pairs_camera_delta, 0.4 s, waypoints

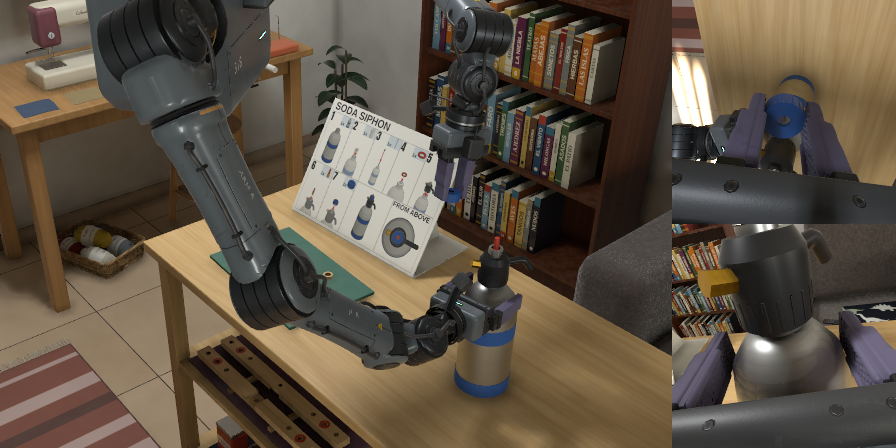R 274 120 1498, 67 -32 67, 74 34 -57, 90. L 207 -59 1530, -12 91 40, 86 -10 50, 32. Base. Camera 1847, 0 -86 -51

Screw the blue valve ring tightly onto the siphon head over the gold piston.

R: position x=+0 y=+1 z=+0 rotation rx=-0.3 ry=+0.0 rz=+0.2 grip=-9 | L: position x=+60 y=+47 z=-84 rotation rx=+6.2 ry=-17.9 rz=-14.1 grip=-6 | base forward=+0 left=+0 turn_left=+0.0
